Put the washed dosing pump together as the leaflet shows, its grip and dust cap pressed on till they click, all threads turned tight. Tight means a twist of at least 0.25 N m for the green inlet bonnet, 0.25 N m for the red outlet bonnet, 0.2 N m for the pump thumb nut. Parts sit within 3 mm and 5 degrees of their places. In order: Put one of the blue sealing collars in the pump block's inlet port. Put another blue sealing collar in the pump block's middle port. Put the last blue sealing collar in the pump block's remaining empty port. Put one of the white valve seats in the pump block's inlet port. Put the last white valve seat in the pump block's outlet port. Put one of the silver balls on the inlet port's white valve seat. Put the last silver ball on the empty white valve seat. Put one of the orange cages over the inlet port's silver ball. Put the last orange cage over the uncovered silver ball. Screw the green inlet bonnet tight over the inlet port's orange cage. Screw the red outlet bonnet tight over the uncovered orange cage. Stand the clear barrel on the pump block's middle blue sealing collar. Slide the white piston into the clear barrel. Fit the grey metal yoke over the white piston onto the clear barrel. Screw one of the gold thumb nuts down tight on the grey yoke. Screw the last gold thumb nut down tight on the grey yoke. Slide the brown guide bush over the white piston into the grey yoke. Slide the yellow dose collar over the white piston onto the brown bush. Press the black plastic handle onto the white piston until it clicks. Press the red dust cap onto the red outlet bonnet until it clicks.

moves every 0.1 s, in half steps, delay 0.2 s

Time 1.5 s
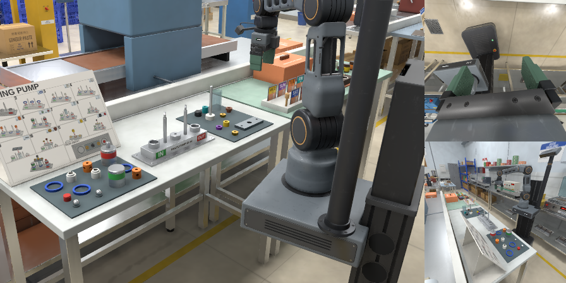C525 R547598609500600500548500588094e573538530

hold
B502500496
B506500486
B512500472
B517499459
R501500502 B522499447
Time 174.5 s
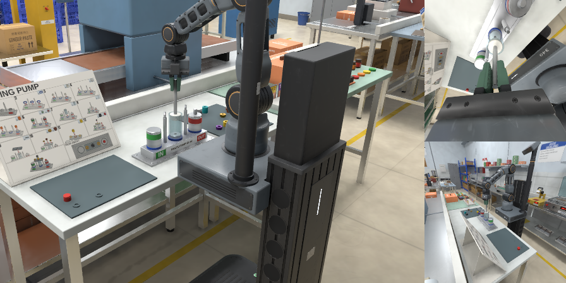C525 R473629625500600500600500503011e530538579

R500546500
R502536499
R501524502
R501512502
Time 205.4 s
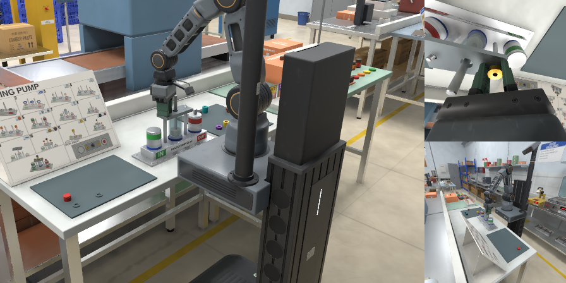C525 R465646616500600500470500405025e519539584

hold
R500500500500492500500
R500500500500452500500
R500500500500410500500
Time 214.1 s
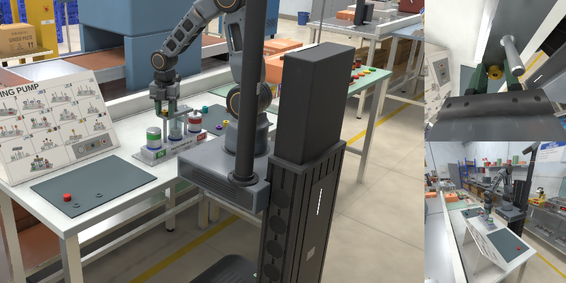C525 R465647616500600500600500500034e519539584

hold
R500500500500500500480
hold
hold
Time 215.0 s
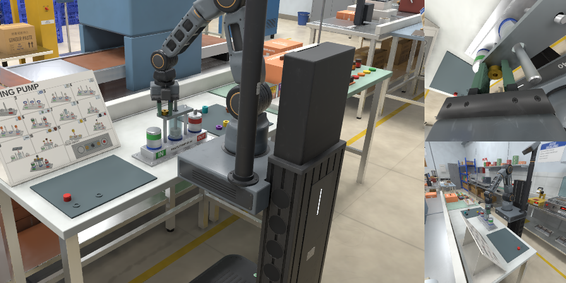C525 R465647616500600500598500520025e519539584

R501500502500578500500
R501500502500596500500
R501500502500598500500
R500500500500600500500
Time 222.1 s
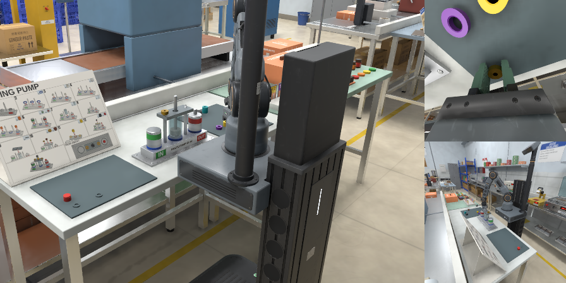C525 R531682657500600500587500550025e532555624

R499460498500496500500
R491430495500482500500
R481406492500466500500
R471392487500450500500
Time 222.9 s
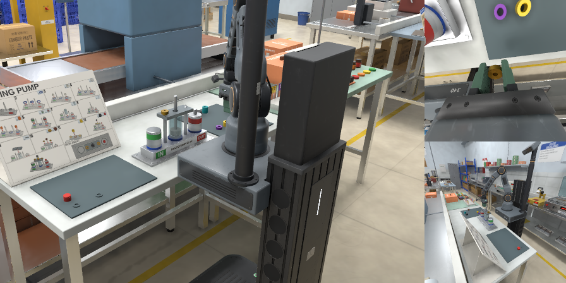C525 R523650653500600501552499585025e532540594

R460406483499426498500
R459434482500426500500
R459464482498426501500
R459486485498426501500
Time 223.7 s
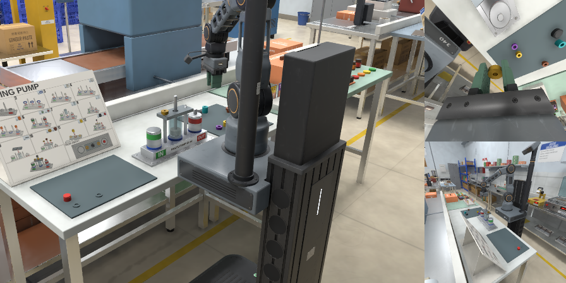C525 R506629645500600501447500585025e534537577

R460500483500426500500
R459500482498426501500
R459500482498426501500
R459500485500426500500
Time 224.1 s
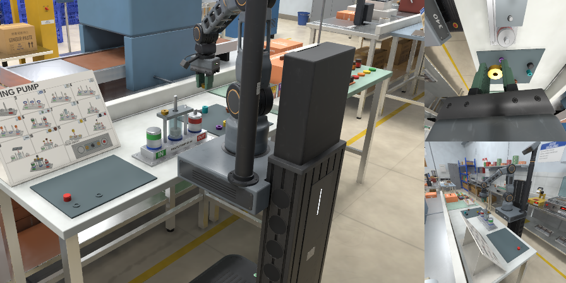C525 R497629641500600500410500544025e533537577

R459502485501426502500
R460506483500426503500
R462514482500430500500
R467534485500442500500
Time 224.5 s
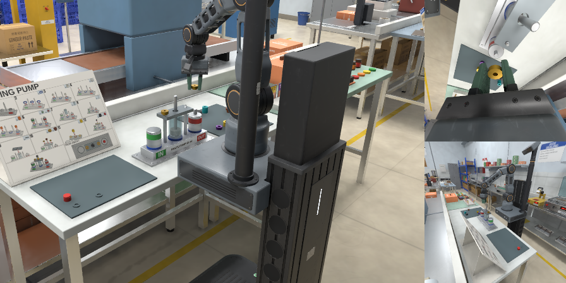C525 R487630637500600501402500482025e532537578

R475552489500454500500
R486550493500472500500
R493536498500488500500
R499518498
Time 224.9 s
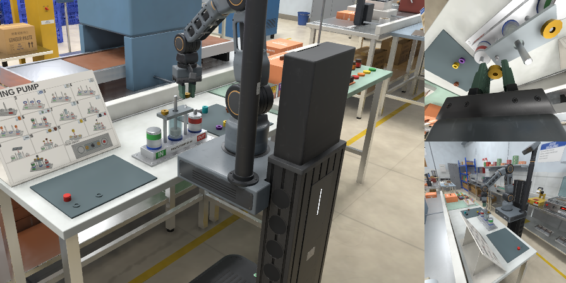C525 R483639635500600501410500456025e527538583

hold
hold
hold
hold
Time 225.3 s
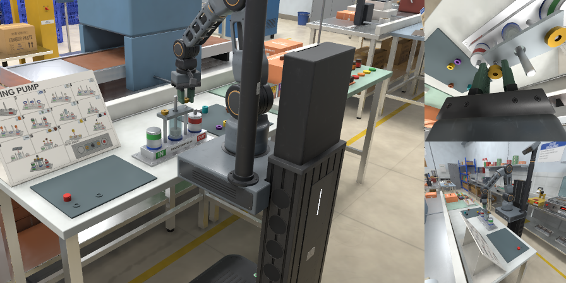C525 R482641635500600501411500454025e526538585

R500504503
R500508503
R498510501
R500510500
R500514500
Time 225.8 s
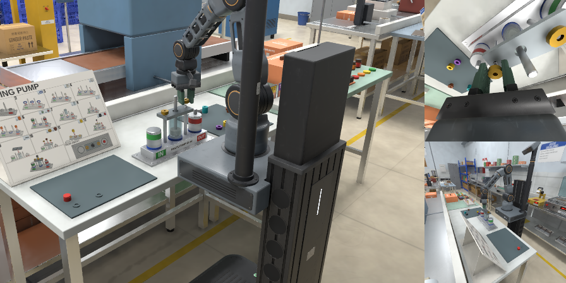C525 R482643635500600501411500454025e525539586

R500516500
R500510500
hold
hold
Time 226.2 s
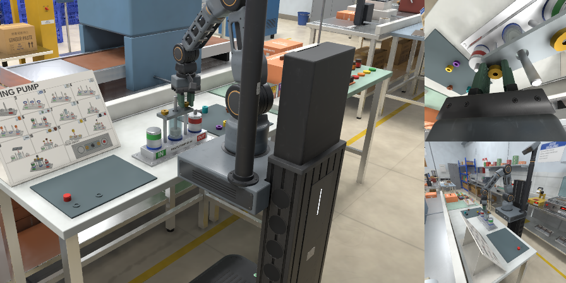C525 R482645635500600500411500454025e524539587

R500500500501546502500
R500500500500594503500
R500500500498610501500
R500500500498612501500
R498500501500612500500
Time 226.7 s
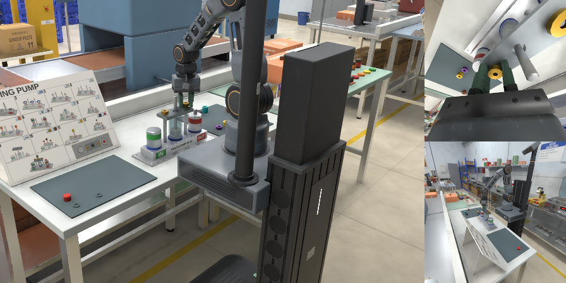C525 R482645635500600501400500496025e524539587

R500500503500612500500
R500500503500610500500
R500500503500610500500
R500500503500610500500
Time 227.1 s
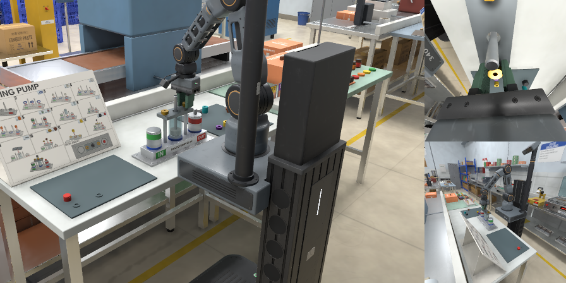C525 R482645635500600500430500572025e524539587

R500500503500612500500
R500500503501612502500
R501500502500612503500
R501500502498610501500
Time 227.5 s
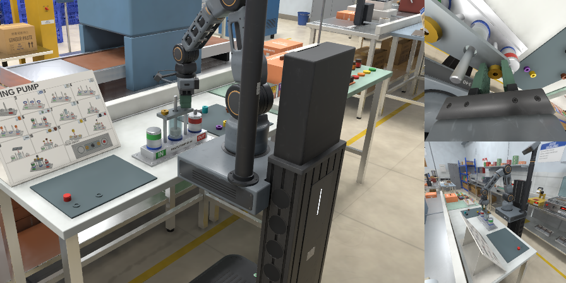C525 R482645635500600501516499599025e523539587

R503500503500612500500
R503500503500612500500
R501500502498612501500
R501500502498612501500
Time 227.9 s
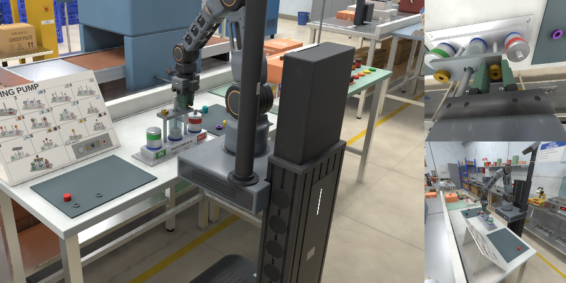C525 R482645635500600501577500563025e524539587

R501500502498612501500
R501500502500612500500
R503500500500612500500
R503500500500610500500
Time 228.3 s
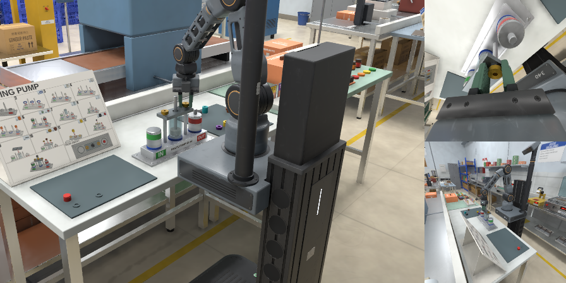C525 R482645635500600500597500475025e523539587

R503500500500612500500
R503500500501612502500
R503500500500610500500
R503500500498612501500
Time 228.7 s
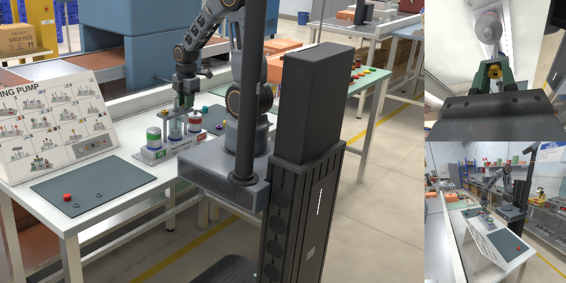C525 R482645635500600500556500417025e524539587

R500500500500610500500
R500500500500610500500
R500500500500604500510
R500500500500566500509
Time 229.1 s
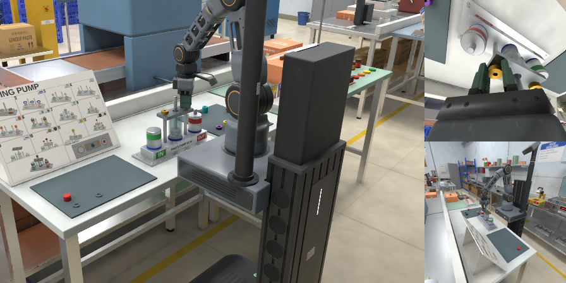C525 R482645635500600500477500403025e524539587

R501500502500524500500
hold
R500500500500492500500
R500500500500452500500
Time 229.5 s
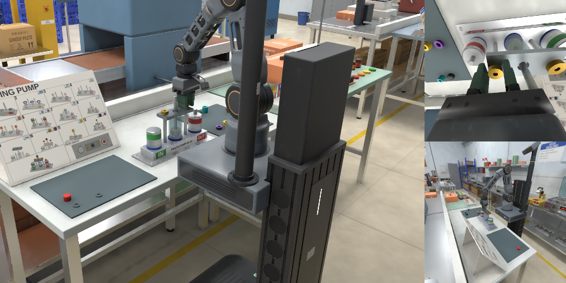C525 R483646635500600501440500420035e524539587

R500500500500412500500
R500500500500394500500
R498500501500390500500
R498500501500388500500
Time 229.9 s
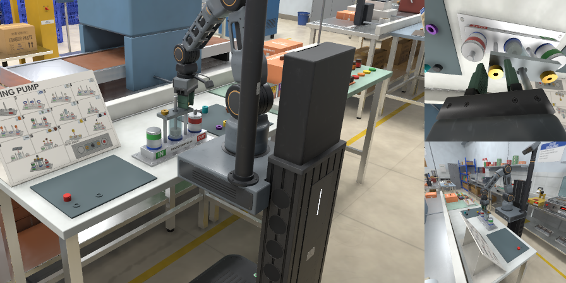C525 R483646635499600501480500402034e524539587

R500500500500386500500
R500500500500386500500
R500500500500388500500
R500500500500390500500
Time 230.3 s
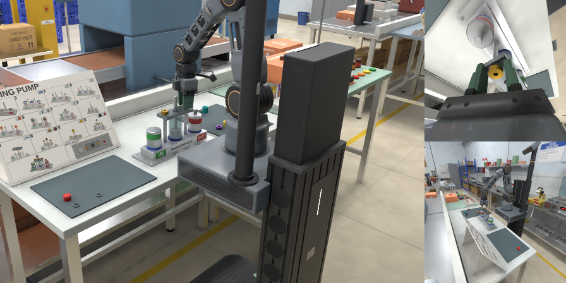C525 R482646635499600500560501420034e523539587

R500500500502388499500
R500500500502386499500
R500500500500390500500
R500500500500388500500
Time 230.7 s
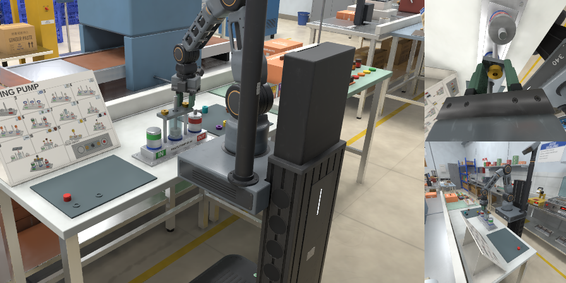C525 R482646635500600501600500490034e523539587

R500500500500390500500
R500500500500390500500
R500500500500390500500
R500500500500386500500
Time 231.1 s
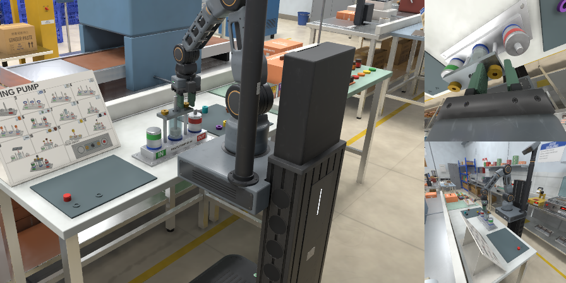C525 R482646635500600500574500567034e523539587

R500500500500388500500
R500500500500388500500
R500500500502388499500
R500500500502388499500
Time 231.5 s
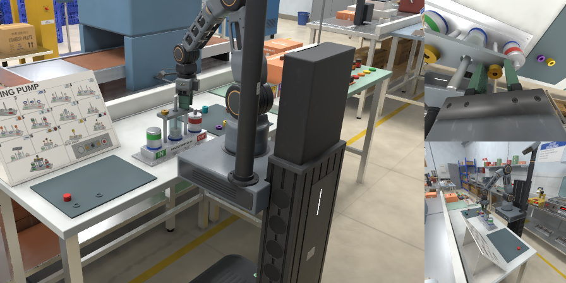C525 R482646635499600500490500600034e523539587

R500500500500388500500
R500500500500390500500
R500500500500388500500
R500500500500386500500
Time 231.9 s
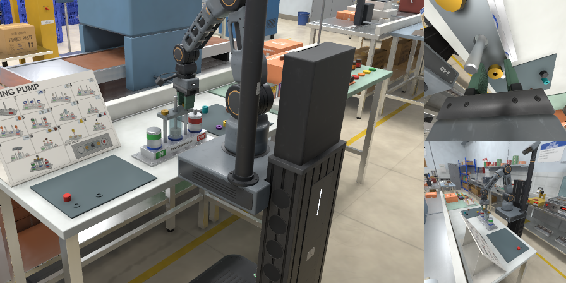C525 R482646635500600500420500560034e523539587

R500500500500388500500
R500500500501388502500
R500500500501396502500
R501500502500436500500
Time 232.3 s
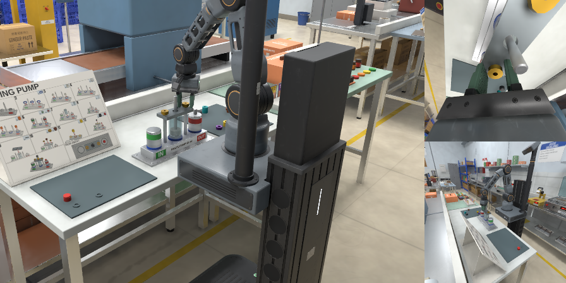C525 R482646635500600500401500490034e523539587

hold
R500500500500496500500
R500500500500500500480
hold
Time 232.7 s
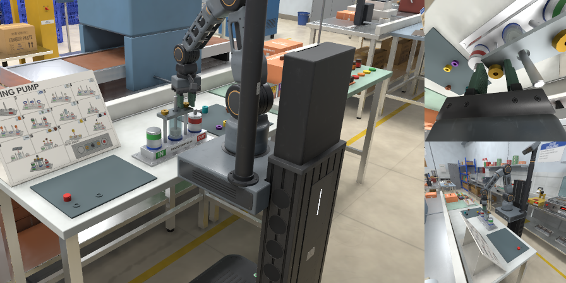C525 R482646635499600500412500453034e523539587

R500500500
hold
hold
hold
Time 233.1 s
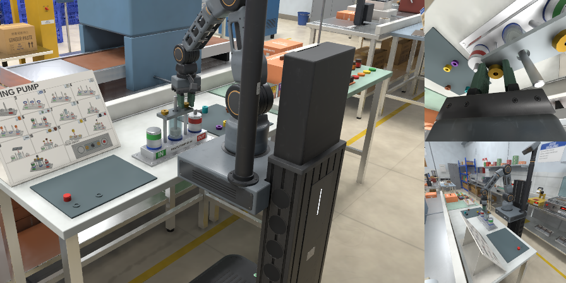C525 R482646635499600500412499453025e523539587

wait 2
R502498499500546500500
R502500499500592500500
R502500499500612500500
R502500499500612500500
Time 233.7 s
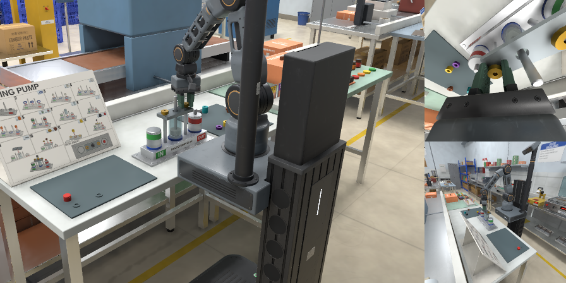C525 R482646635499600500403499474025e523539587

R500500500500614500500
R500500500498612501500
R500500500498610501500
R500500500498612501500
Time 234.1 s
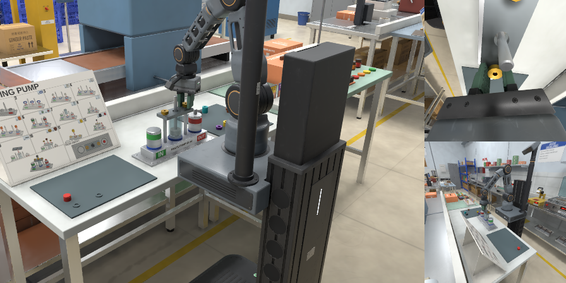C525 R482646635499600501416499554025e523539587

R500500500498612501500
R500500500500612500500
R498500501500612500500
R498500501498614501500
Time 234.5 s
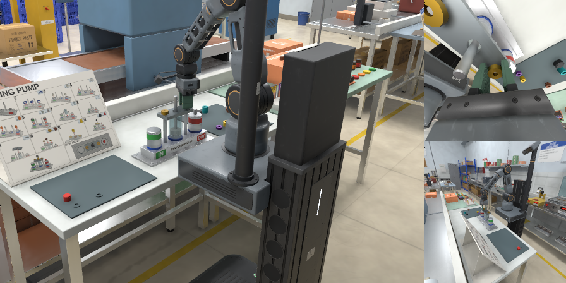C525 R482646635499600501483499598025e523539587

R500500503498612501500
R500500503498612501500
R500500503498612501500
R500500503498612501500
